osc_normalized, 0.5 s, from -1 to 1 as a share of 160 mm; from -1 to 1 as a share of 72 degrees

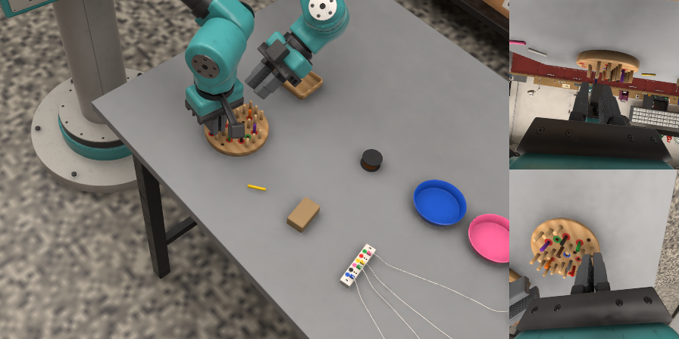R 758 -41 61, -1 0 -100, 0 -100 0, 5. L 733 77 73, 0 -82 -57, 100 0 1, 20. Camera 1395 -447 990, -45 36 -82, 57 82 5

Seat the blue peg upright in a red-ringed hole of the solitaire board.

[0.001, 0.000, -0.042, 0.000, 0.000, 0.000, 1.00, 0.000, 0.000, 0.000, 0.000, 0.000, 0.000, 0.58]
